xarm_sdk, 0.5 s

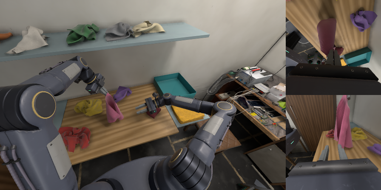R 461 -105 964, 2 97 -24, 100 -2 0, 30. L 541 72 1105, 0 -35 -94, 88 -44 17, 2. Base. Camera 50 -23 1572, 65 -19 -73, -28 -96 0
right.set_servo_cartesian([460.6, -104.6, 964.2, -179.6, -75.9, 88.5])
right.set_gripper_position(229)
left.set_servo_cartesian([541.4, 71.6, 1104.8, 170.0, 18.1, 60.3])
left.set_gripper_position(14)
base.move(0.0, 0.0, 0.0)

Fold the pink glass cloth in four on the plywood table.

right.set_servo_cartesian([436.4, -86.0, 958.0, -179.3, -75.9, 86.9])
left.set_servo_cartesian([509.5, 66.8, 1120.3, 170.7, 18.2, 42.0])
left.set_gripper_position(0)
base.move(0.2, -0.1, 0.0)
